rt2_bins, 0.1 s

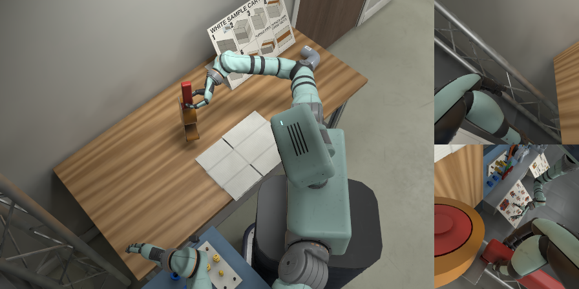R 458 -347 266, 92 30 -26, -31 95 1, 16, tips 11 24 105, 16 52 105, 3 53 106. L 517 201 246, 41 -7 -91, -89 16 -42, 81, tips 13 10 103, 18 -89 104, 3 -89 105. Base. Camera 234 466 1419, 8 -49 -87, -99 -10 -4

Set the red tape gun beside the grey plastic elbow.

0 127 127 128 128 128 128 252 128 128 128 128 128 128 128 128 128 128 128 128 128 128 128 0 128 128 128 128 128 128 128 128 128 128 128 128
